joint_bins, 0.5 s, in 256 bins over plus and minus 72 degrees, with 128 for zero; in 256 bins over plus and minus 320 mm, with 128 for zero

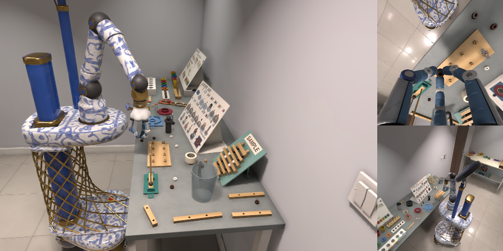R joints 28 13 -15 125 5 42 -59, 323 -234 127, 0 0 -100, 98 22 0, 12, tips 0 -15 145, 12 7 145, -12 7 145. Torso joints 573. Base. Camera 384 -1266 701, 14 88 -45, 99 -13 5

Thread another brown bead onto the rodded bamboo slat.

150 142 134 81 128 160 54 0 128 128 128 128 128 128 128 128 128 128 128 128 128
